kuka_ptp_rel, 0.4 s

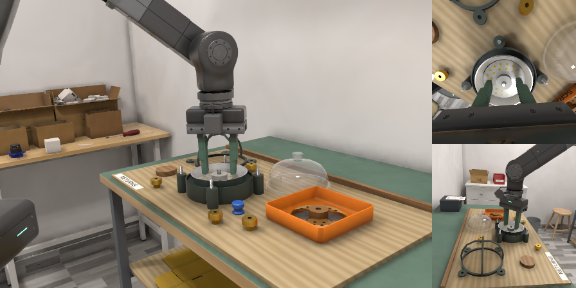R joints -24 42 85 0 52 -60, 551 145 62, 0 0 -100, 99 -11 0, 46. Torso joints 413. Camera 616 -608 298, -9 97 -24, 100 8 -5

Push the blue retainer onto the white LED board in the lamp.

PTP_REL {A1 4.67, A2 -2.40, A3 -2.30, A4 -0.03, A5 4.72, A6 -4.65}
GRIP(39.9)
